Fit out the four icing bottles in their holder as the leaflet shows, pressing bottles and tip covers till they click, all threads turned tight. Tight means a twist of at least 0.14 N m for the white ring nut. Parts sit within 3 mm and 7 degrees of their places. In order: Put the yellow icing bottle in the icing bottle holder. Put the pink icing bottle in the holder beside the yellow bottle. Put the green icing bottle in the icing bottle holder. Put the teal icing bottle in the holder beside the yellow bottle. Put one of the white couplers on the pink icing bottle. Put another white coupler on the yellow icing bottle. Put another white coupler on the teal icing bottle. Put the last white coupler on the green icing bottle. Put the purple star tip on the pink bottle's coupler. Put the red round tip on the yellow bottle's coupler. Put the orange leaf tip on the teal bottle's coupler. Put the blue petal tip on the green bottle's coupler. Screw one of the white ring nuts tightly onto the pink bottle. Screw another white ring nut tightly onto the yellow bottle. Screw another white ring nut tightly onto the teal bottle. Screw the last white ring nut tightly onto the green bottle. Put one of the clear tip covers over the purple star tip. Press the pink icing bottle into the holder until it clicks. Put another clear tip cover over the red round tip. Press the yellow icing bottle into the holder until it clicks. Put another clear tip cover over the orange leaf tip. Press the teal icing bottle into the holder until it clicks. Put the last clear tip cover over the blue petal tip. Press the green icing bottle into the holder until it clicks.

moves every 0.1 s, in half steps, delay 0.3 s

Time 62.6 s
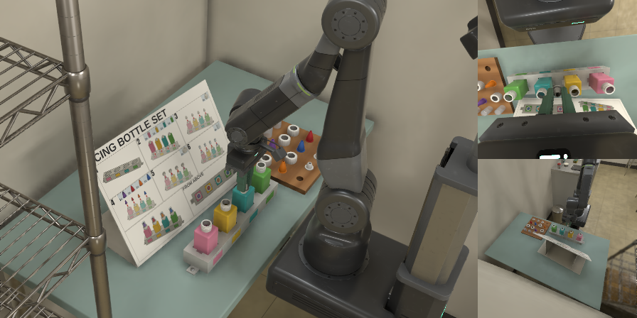C541 R516775533500600501447501415015e558639506

R440510436
R457512452
R473512470
R488508487
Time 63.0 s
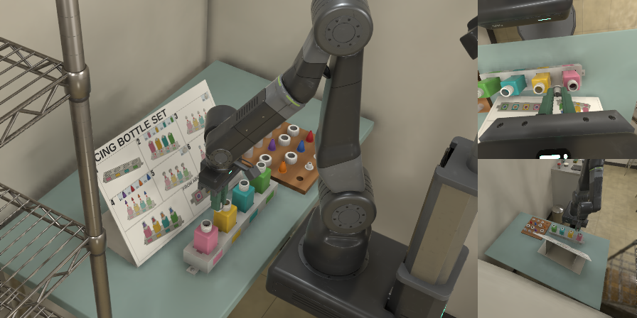C541 R502776517500600501447501415015e550641502

hold
hold
hold
hold
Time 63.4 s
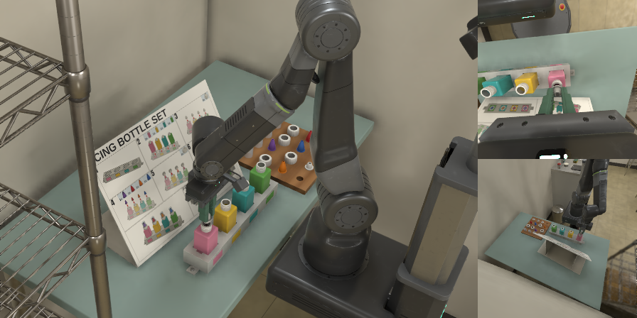C541 R498778513500600500447500415015e547641500

hold
R500500503
hold
R501500501
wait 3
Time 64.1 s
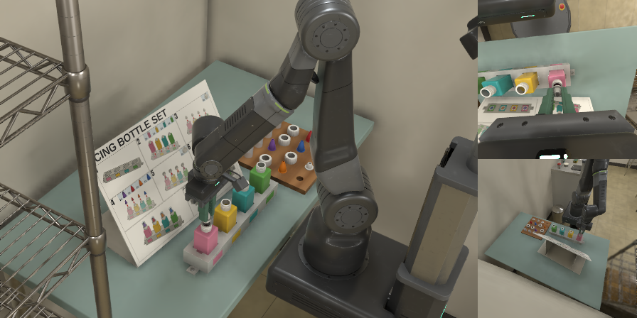C541 R498778513500600500447500415015e546641500

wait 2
R501504501
R501512501
R500516500
R500516500
R503514500
R503512500
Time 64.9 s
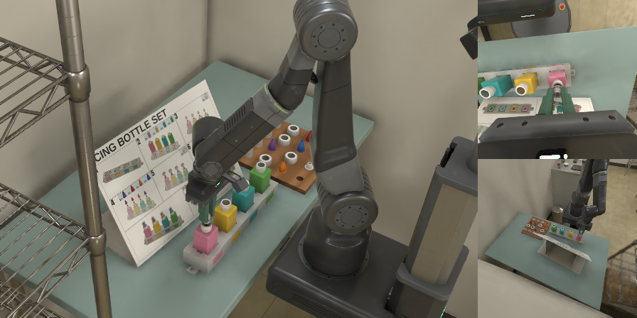C541 R498780514500600500447500415015e544642500

hold
hold
R500502500
hold
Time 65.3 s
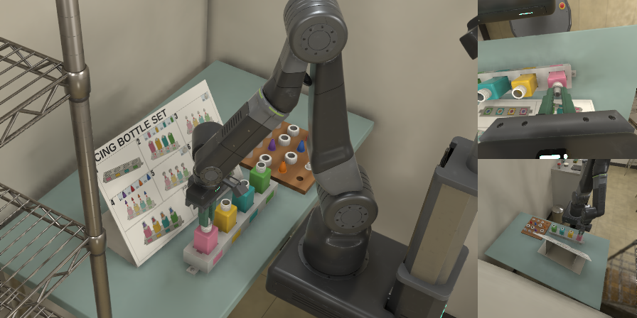C541 R498782513500600500447500415015e541643500

R500502500500500500513
hold
hold
hold
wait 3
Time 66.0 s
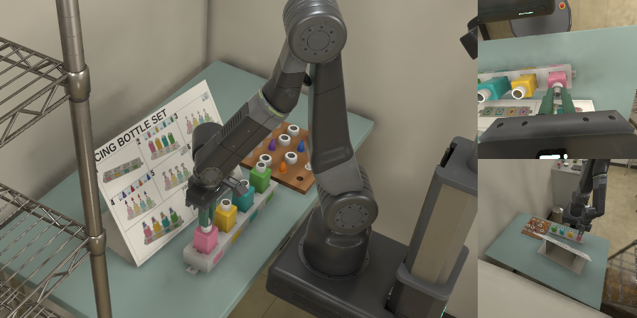C541 R498783513500600500447500415028e541643500

hold
R501484501
R504468504
R517462519
R535466539
R553476560
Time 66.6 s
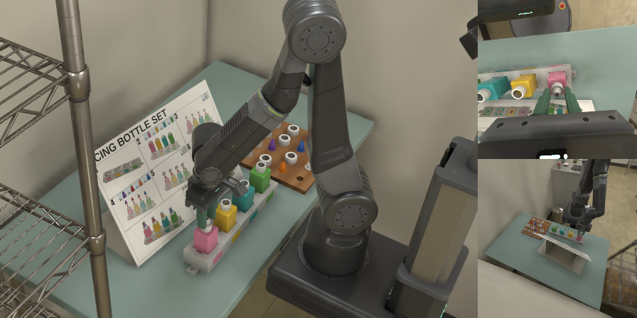C541 R498781514500600500447500415028e545642500

R565486576
R572496583
R572502583
R570506585
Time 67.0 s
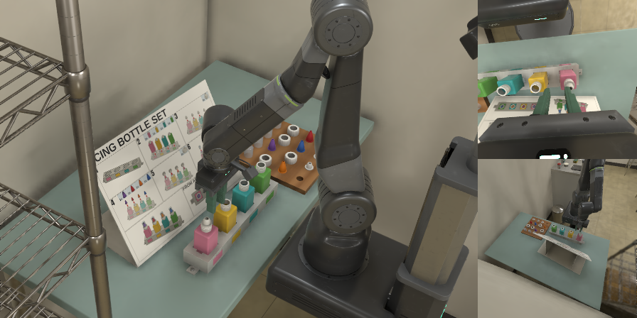C541 R507774523500600499447499415028e557639504

R570510585
R572514583
R572516583
R572518583
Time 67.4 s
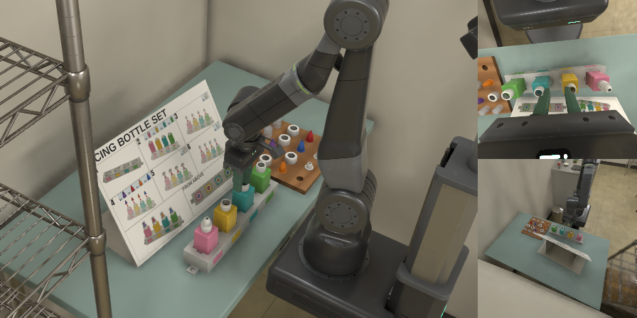C541 R522775541499600499447499415028e560639509

R569520583
R569522583
R570524582
R569528583
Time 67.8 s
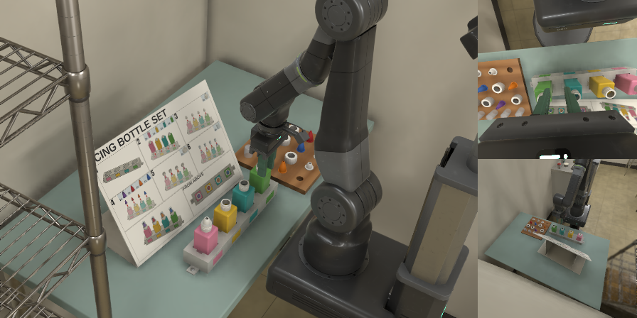C541 R537778559499600499447499415028e557641519

R568532582
R568538579
R565542576
R557544567
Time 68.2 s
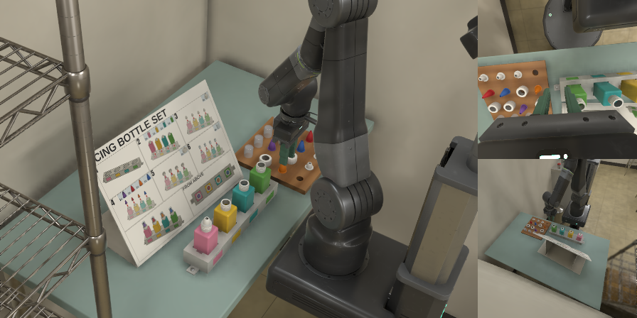C541 R552784576499600499447499415028e557645535

R548544557
R533536540
R520526522
R508512509
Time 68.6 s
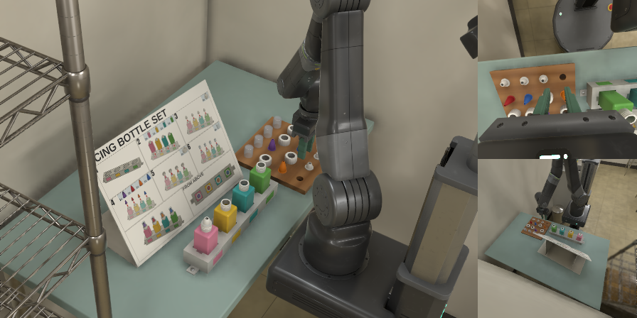C541 R565793592499600499447499415028e560652554

R501504501503498500500
hold
hold
hold
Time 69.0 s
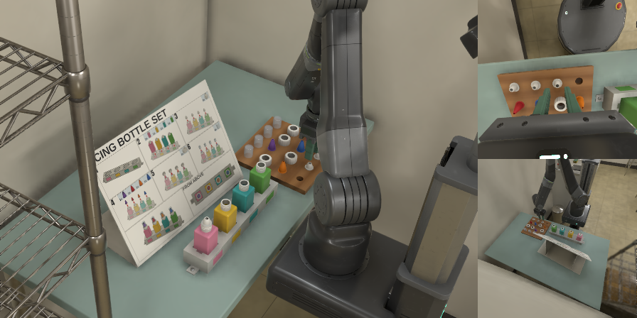C541 R568798597500600500447499415028e560655559

hold
R500498497
R499498496
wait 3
R500512497
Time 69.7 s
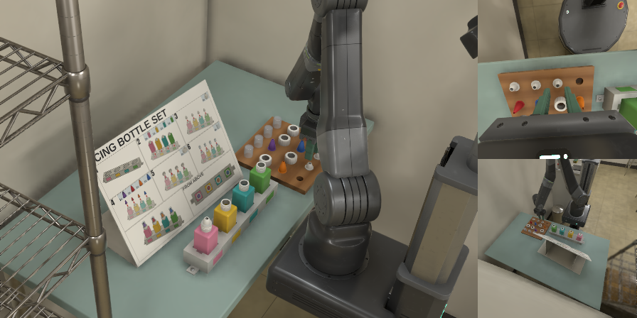C541 R568798596499600500448500415028e560655558

R499528496
R497536497
R499536499
R500530497
R500522497
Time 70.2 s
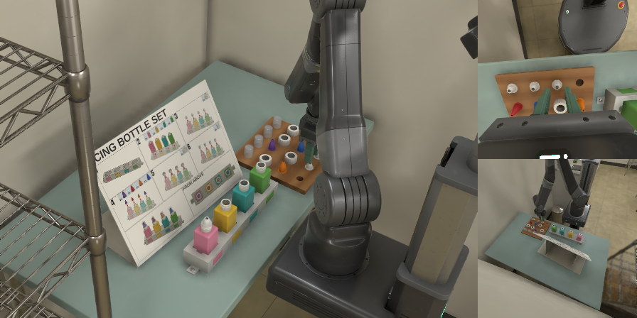C541 R568802596500600500448500415028e559658563

R500512497
hold
hold
R500498500500500500472
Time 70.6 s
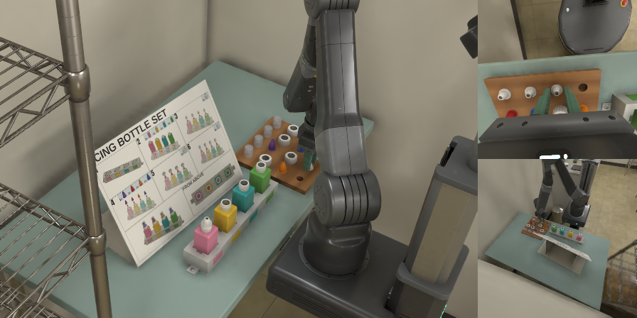C541 R568808596500600500448500415028e558662568

hold
R500498497
R500498497
hold
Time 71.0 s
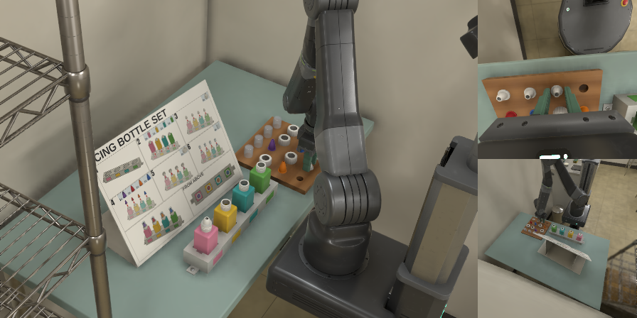C541 R568808596500600500448500415028e558662568

hold
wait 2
R499484499
R497466497
R490442485
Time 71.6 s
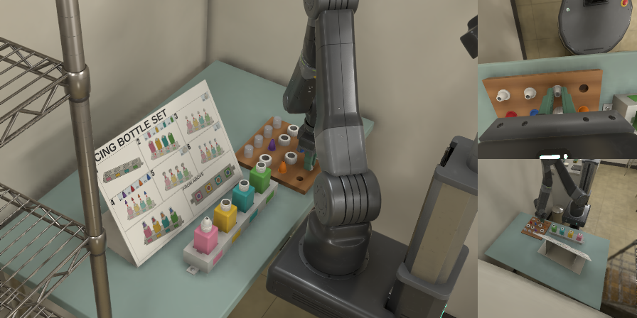C541 R568808596500600500448500415015e558661568

R478428472
R462430454
R448438442
R441448434
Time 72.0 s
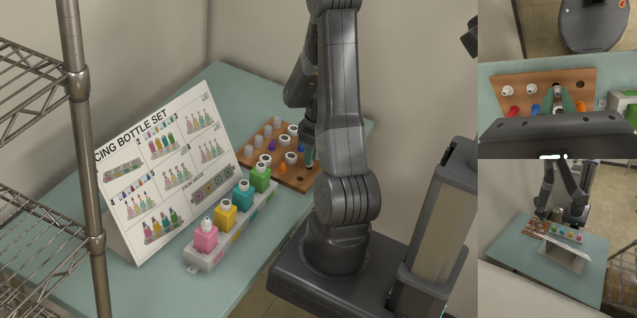C541 R566799594500600500448500415015e559653556

R439454431
R436460428
R435464427
R435470427
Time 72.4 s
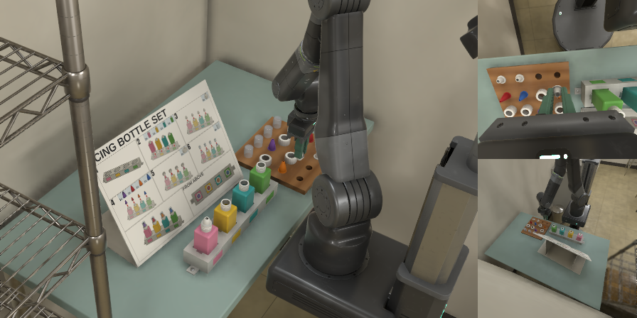C541 R555786582500600501448501415015e557645536

R433474425
R432478427
R431480425
R431484425
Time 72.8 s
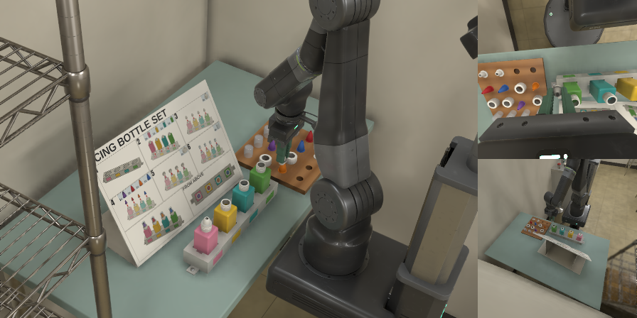C541 R542779567500600501448501415015e558641519

R432488424
R432494424
R431500425
R436508434
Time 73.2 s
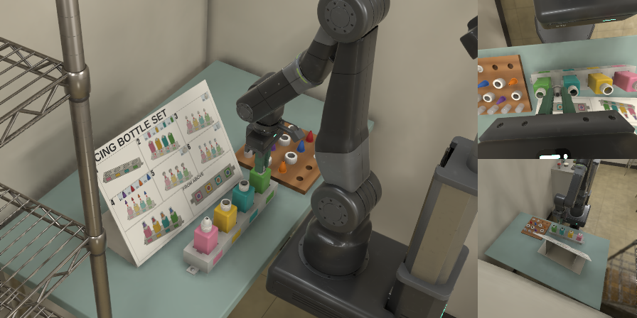C541 R527775551500600501448501415015e560639510

R447514443
R463516461
R479514476
R491508490
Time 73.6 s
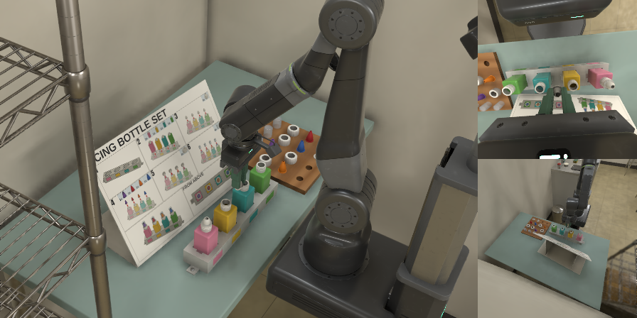C541 R513775536500600501448501415015e555640507

hold
hold
R500500500
hold
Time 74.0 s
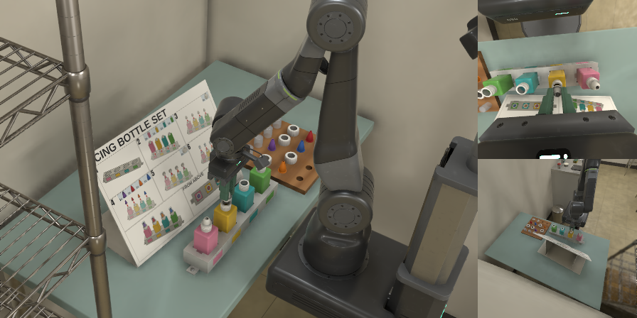C541 R509778531500600500448500415015e552640506

hold
R501500501
R500500503
hold
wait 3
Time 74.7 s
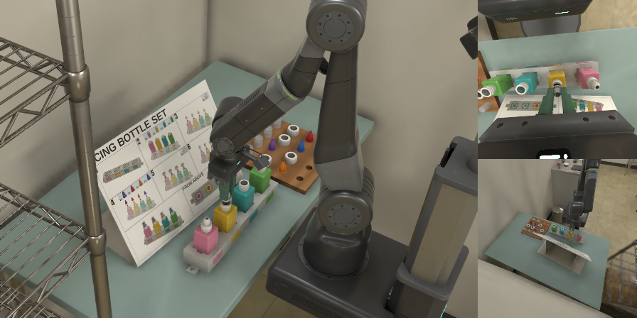C541 R509778531500600500448500415015e551640506

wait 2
R503506500
R503512500
R503516500
R500518500
R500516500
